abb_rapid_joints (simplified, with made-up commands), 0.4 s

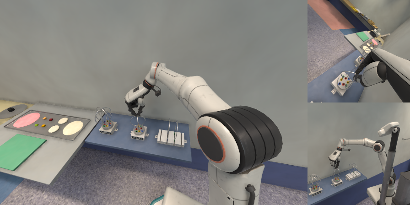R joints -41 20 81 11 89 -114, 408 475 222, 0 -1 -100, -49 87 -1, 0, tips 22 55 177, 23 78 178, 9 64 89, -15 61 80, -31 59 72. Torso joints 474. Base. Camera 20 192 691, 71 31 -63, 40 -92 0
MoveAbsJ [-40.6,19.8,81.1,11.2,88.8,-113.5], v10, fine, tool0;
g_MoveTo 0.0;
Set_thumb [21.9,54.8,176.9];
Set_index [23.4,78.4,178.4];
Set_middle [9.2,63.8,88.8];
Set_ring [-14.6,60.5,79.5];
Set_little [-31.3,59.2,72.4];
Set_torso [473.8];
Set_base [0.0,0.0,0.0];

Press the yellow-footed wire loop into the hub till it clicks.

Set_thumb [22.2,52.1,176.9];
Set_index [22.8,80.5,178.5];
Set_middle [9.2,62.8,95.3];
Set_ring [-14.6,58.0,85.5];
Set_little [-31.4,58.2,75.9];
Set_base [-0.2,-0.2,0.0];
